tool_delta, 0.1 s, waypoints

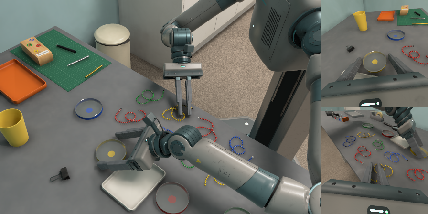R 112 764 703, 7 57 -82, -100 0 -8, 17. L -114 760 538, -77 56 29, 35 0 94, 104. Camera 780, 3 73 69, 100 -4 0

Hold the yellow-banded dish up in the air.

R498500501500500500497 L500500500500500499497
